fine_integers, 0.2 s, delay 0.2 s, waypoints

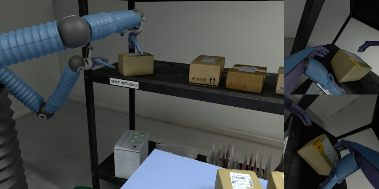R 886 141 492, 28 9 -96, -4 100 8, 116, tips 15 -47 126, 23 131 128, 6 131 128, -11 132 124. L 734 169 419, 96 4 -26, 5 -100 0, 116, tips 15 47 125, 23 -131 128, 6 -131 128, -11 -132 124. Camera 489 -1220 731, 28 90 -34, 95 -30 1
88573,14079,49164,-336,28522,1284,11620,1473,-4706,12555,2278,13105,12800,625,13120,12828,-1051,13230,12364,73402,16863,41868,-24720,-564,-18916,11620,1511,4719,12542,2284,-13126,12781,612,-13131,12819,-1092,-13194,12372

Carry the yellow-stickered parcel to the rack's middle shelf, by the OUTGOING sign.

82605,6848,49106,-385,28612,1236,11620,1475,-4785,12492,2273,13108,12872,632,13129,12816,-1044,13257,12350,69325,10219,42802,-24805,-391,-18978,11610,1523,4749,12516,2277,-13136,12769,607,-13140,12808,-1084,-13140,12414
